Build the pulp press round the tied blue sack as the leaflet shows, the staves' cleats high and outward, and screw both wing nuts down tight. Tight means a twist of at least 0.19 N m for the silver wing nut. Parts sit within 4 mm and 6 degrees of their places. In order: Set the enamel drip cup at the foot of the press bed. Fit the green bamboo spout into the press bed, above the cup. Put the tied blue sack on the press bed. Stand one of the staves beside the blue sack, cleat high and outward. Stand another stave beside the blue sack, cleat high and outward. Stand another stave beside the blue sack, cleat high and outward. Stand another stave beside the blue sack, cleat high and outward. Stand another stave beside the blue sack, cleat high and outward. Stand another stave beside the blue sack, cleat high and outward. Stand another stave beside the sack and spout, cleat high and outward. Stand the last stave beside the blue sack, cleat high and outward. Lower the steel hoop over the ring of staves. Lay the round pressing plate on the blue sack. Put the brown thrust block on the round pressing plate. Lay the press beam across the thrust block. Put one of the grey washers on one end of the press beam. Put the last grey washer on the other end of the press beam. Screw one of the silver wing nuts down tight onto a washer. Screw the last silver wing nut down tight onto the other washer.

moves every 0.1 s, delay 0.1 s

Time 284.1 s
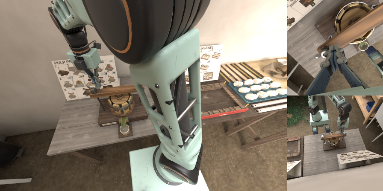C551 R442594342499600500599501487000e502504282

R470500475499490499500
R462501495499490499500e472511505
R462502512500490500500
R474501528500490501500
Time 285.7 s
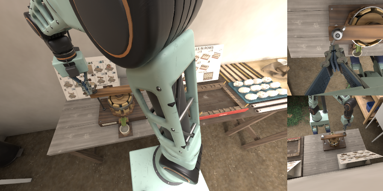C551 R432594335500600500590500543000e501504281

R483501535500491501500
R502501538500491501500
R521500532500490501500
R534500518501490501500
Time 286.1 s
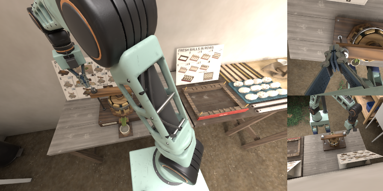C551 R428595348500600499583500556000e492511290

R540500501501491500500
R533499481501491500500
R521499468500490500500
R502500462500490499500
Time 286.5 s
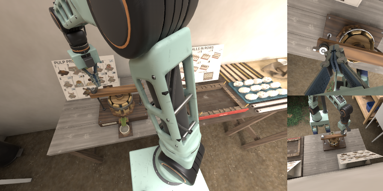C551 R442595346499600500574501567000e501506286

R483500465500491499500
R468501478499491499500
R461500494499490500500
R465501516500490500500
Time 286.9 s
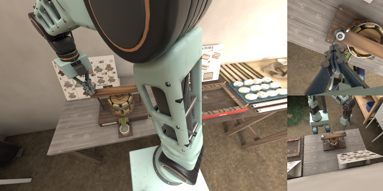C551 R434595334500600500564500577000e503504282

R475501529500490500500e472517519
R493501537500491501500
R512501536500491501500
R530500526500491501500
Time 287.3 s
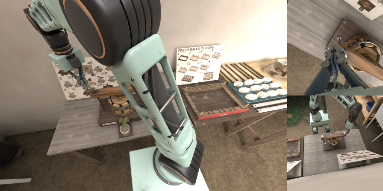C551 R427595346500600500552500585000e493510289

R538500510500491500500
R536499489501490500500
R529498476501490500500
R515493483500491499500
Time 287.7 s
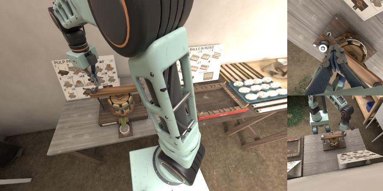C551 R439595349499600500541500591000e501506288

R500488496499492499500
R487490500499493499500
R480494495500495499540
R479496493500496500500
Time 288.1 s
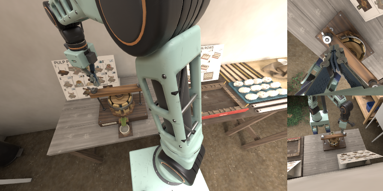C551 R440591344500600500528500596000e504504285

R483499495500497500500
R491500498
R497500499
hold
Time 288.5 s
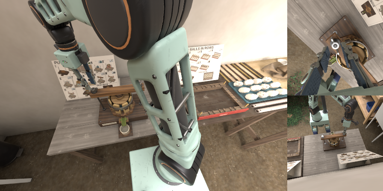C551 R434590343500600500525500597039e501506287

hold
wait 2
R500504500500498500500
R500508500500496500500
R501513500500494500500
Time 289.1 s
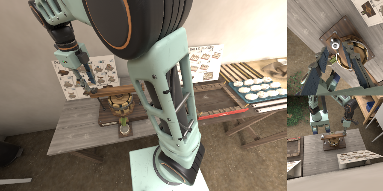C551 R434590343500600500524500597040e500506287

R501516500500492500500
R500513500500493500500
R500510500500495500474
R500505500500497501500
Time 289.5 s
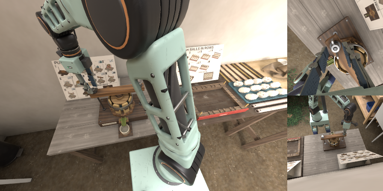C551 R434597343500600500514500599040e500507288

hold
hold
hold
hold
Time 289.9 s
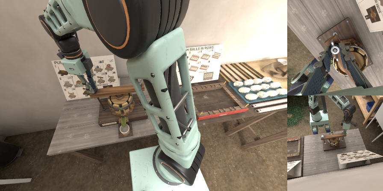C551 R434598343499600500511500599022e500507288

R500499499500502500500
R500499499500510500500
R500499500500521500500
R500499500500534500500
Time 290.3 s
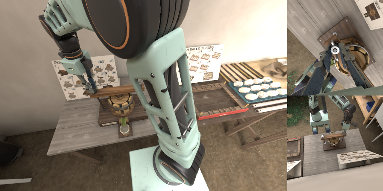C551 R434598343499600500517500598022e500506288

R500499499500545500500
R500499499500549500500
R500499499500548500500
R500499500500548500500
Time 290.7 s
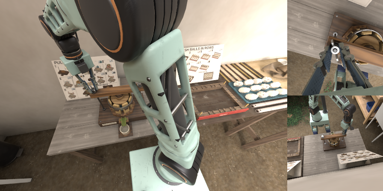C551 R434598343499600500571500570022e499506286

R500499500499549500500e493500494
R500499500500549500500
R500499500500548500500
R500500499500542500500
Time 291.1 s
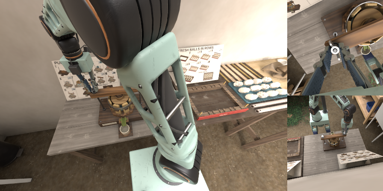C551 R434598343500600500600500496021e496507284

R500500500500534500500
R500500500500529500500
R500500500500525500500
R501500500500521500490
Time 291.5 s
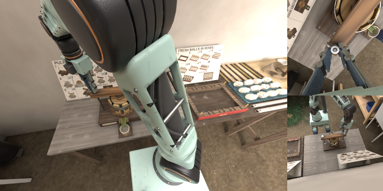C551 R434598343500600500588500453022e495507282

R501500500500515500500
R501500500500509500500
hold
hold
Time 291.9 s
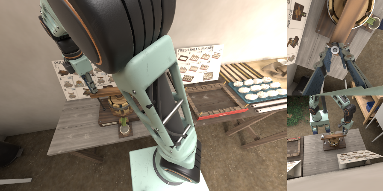C551 R434598343500600501577501436022e495507282

hold
hold
R500500500500502500518
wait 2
R500500500
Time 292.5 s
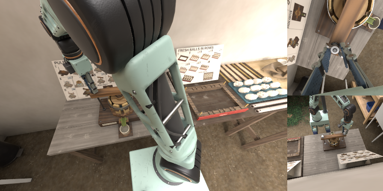C551 R434598343500600500576501435029e495507282

R500500500500501500500
hold
R500498500
R500495500
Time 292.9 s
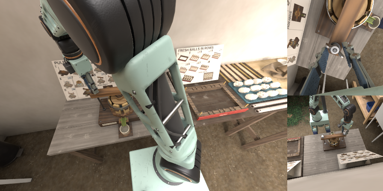C551 R434598343500600500575501434040e495507282

R500490500
R500485499
R501478496500500500530
R501472492
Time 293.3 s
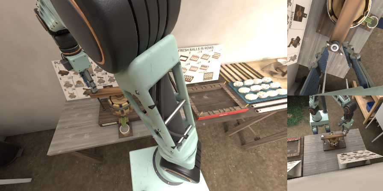C551 R434593342500600500575501434040e496506281

R502469488
R503468484
R503470483
R503472484
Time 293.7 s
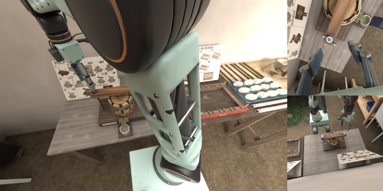C551 R435581338499600501575501434070e501504278

R502479487
R501486492
R501493496
hold
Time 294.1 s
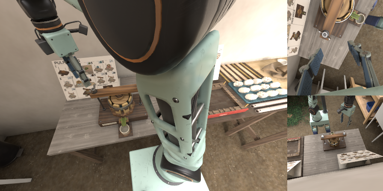C551 R436572332499600501575501434070e505502276

hold
R500500500
hold
hold
